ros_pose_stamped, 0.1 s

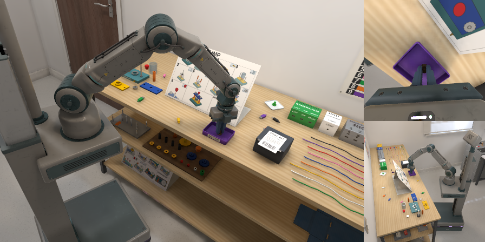R 574 -262 23, -1 0 -100, 94 -33 0, 10. Base. Camera -116 -840 751, 49 61 -62, 81 -58 7
pose: {position: {x: 0.5736, y: -0.2618, z: 0.0235}, orientation: {x: -0.816, y: -0.578, z: 0.003, w: 0.000}}
gripper: {position: 0.0099}
base: {forward: 0.0000, left: 0.0000, turn_left: 0.000}

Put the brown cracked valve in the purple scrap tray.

pose: {position: {x: 0.5737, y: -0.2618, z: 0.0224}, orientation: {x: -0.815, y: -0.579, z: 0.003, w: 0.001}}
gripper: {position: 0.0219}
